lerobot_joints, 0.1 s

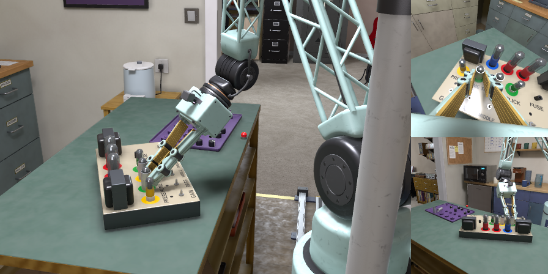R joints 35 32 140 77 47 -170, 558 -75 87, 37 62 -69, 87 -49 2, 25. Torso joints 101. Base. Camera -98 750 595, 48 -80 -37, -86 -52 -1
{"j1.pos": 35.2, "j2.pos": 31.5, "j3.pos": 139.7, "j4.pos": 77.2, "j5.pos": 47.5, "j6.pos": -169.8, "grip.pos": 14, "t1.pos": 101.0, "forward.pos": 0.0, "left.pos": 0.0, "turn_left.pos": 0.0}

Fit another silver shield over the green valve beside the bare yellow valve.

{"j1.pos": 34.6, "j2.pos": 31.7, "j3.pos": 139.8, "j4.pos": 77.8, "j5.pos": 46.1, "j6.pos": -170.0, "grip.pos": 0, "t1.pos": 100.4, "forward.pos": 0.0, "left.pos": -0.1, "turn_left.pos": 0.0}
